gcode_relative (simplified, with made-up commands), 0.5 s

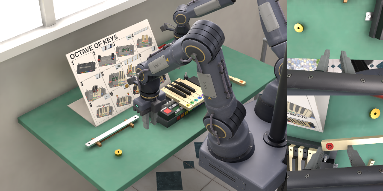R 512 -94 98, -1 1 -100, 31 -95 -1, 54. L 307 295 106, 0 0 -100, -7 -100 0, 25. Base. Camera -578 1160 1132, 59 -56 -59, -70 -72 -2

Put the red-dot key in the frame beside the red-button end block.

T1 G91 G1 X-94.5 Y102.7 Z16.4 A-0.1 B0.0 C36.4 S43.7
T2 G91 G1 X-1.8 Y0.0 Z-0.3
